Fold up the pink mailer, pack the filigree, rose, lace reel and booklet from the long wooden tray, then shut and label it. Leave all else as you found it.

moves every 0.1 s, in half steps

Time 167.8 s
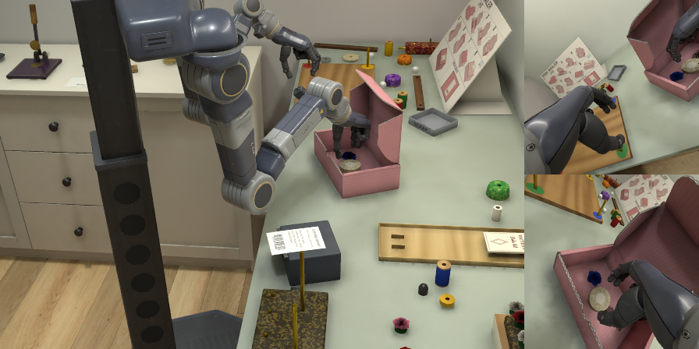C532 R547723635500600500569499573057t515511625i524583625m506583626r490540565l478539559e484704561 L522700701514599499401514505050t515486624i524421625m506421626r490460566l478461560e455704662

R466426449498494498500t500489500i500512500m500512500
R468450419497488494500
R477470400495486493500
R488478395495484493500t500497500
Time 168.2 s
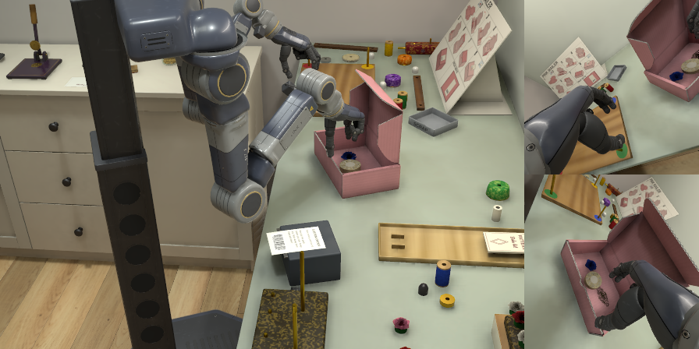C532 R541713617505600498562498578079t515500625i524595626m506594626r490540566l478539559e478705555 L522700701514599499401514505050t515486624i524421625m506421626r490460566l478461560e455704662

R506486394495484493500
R522494394495486493500
R532498397495486493500
R540498400497486492500
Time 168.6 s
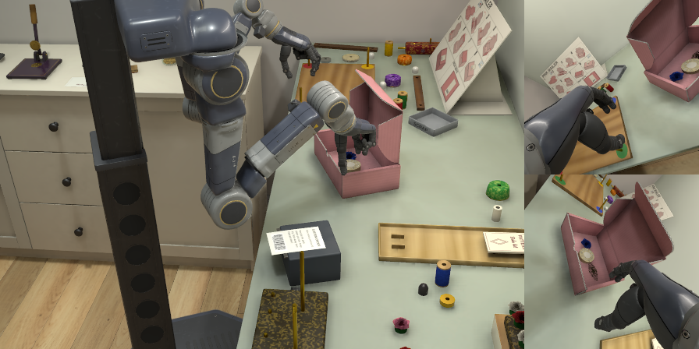C532 R547711595511599496553497585080t515499625i524595625m506595626r490540566l478539559e472706551 L522700701514599499401514505050t515486624i524421625m506421626r490460566l478461560e455704662

R551498408495484491500
R565500418495484493500
R580500432495486493500
R588500443495486491500
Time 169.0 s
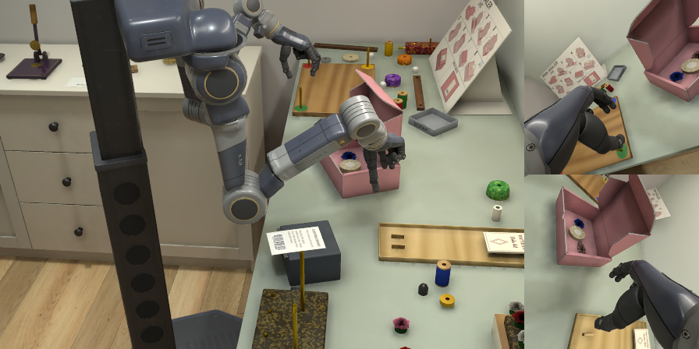C532 R563711578517598495543497590081t515499625i524595625m506595626r490540566l478539559e482705555 L522700701514599500401514505050t515486624i524421625m506421626r490460566l478461560e455704662

R591500450495486491500e582482517
R591500452495486491500
R591500452495486491500
R591500450495486491500
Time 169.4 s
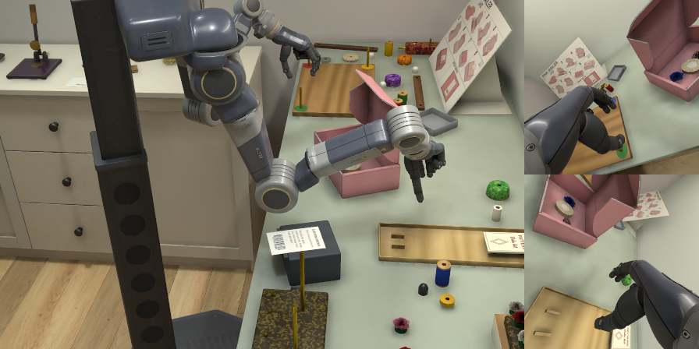C532 R584711567523597494532498595080t515499625i524595625m506595626r490540566l478539559e500700557 L522700701514599499401514505050t515486624i524421625m506421626r490460566l478461560e455704662

R593500452497486492500
R593500452497486492500
R591500452495486489500
R591500452495486489500
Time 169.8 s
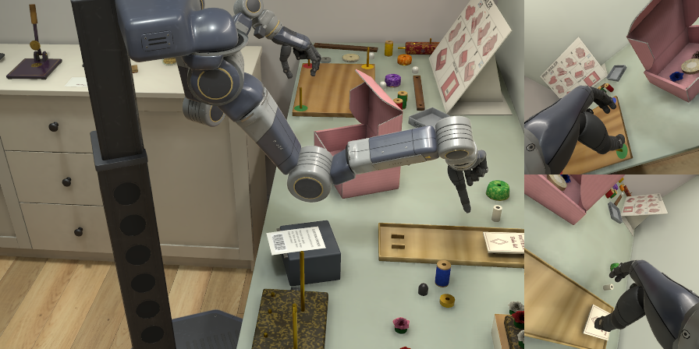C532 R605712557530595495521498598080t515499625i524595625m506595626r490540566l478539559e517691552 L522700700514599500401514505050t515486624i524421625m506421626r490460566l478461560e455704662

R591502452495486491500
R587512455495486491500
R563544466497490494500
R535570480499496496500
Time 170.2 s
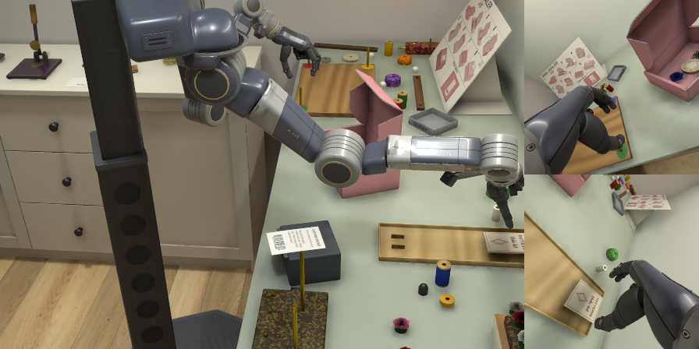C532 R621718548534594496513500599080t515499625i524595625m506595626r490540566l478539559e531677545 L522700700514599500401514505050t515486624i524421625m506421626r490460566l478461560e455704662

R513554494
R500520500
hold
hold
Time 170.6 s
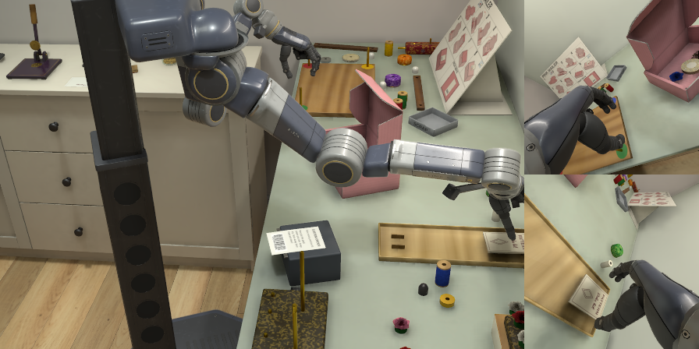C532 R622723547535593495513500599080t515499625i524595625m506595626r490540566l478539559e532676543 L522700700514599500401514505050t515486624i524421625m506421626r490460566l478461560e455704662

hold
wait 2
R498500502
hold
hold
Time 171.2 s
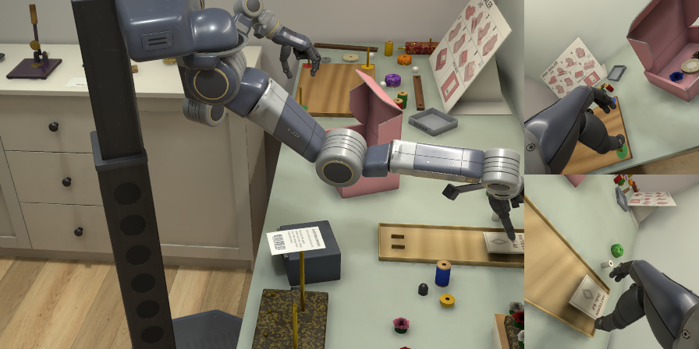C532 R622723548535593495513500599080t515499625i524595625m506595626r490540566l478539559e532676544 L522700700514599500401514505050t515486624i524421625m506421626r490460566l478461560e455704662

hold
R498534500t500502500i499499500m500499499
R498568500t500506501i499497501m500497500r500500499l501500499
R496566499t500501500i500499500m500499500r500500501l501500500
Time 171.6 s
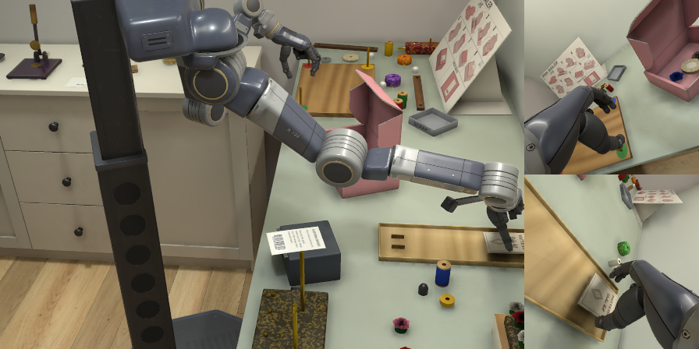C532 R622733548535594496513500599076t515502625i523593626m506593625r490540565l479539559e532676543 L522700700514599500401514505050t515486624i524421625m506421626r490460566l478461560e455704662

R498542500t500505500i500497500m500497500r500500499l500500499
R498520500t500498500i500502500m500499500r500500501l500500501
Rt500504500i500499500m500497500r500500499l500500499
Rt500497500i500501500m500502500r500500501l500500501
Rt500501499i500498499m500496500
